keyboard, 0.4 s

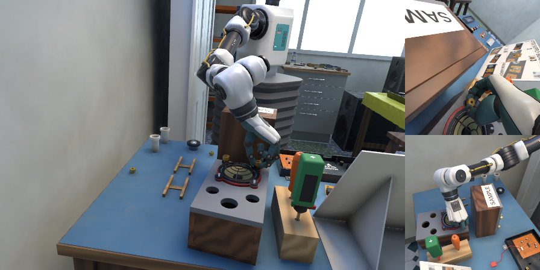R 166 321 651, -8 100 0, 100 8 -3, 7, tips 16 38 122, 24 60 124, 6 59 123, -10 41 63, -21 39 57. Base. Camera 456, 2 36 93, 100 -7 0

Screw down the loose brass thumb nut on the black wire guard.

> d1 r1 w2 e36 x7 thumb -2 -6 6 index 0 2 1 middle 0 4 4 ring 0 2 -4 little -1 2 -2
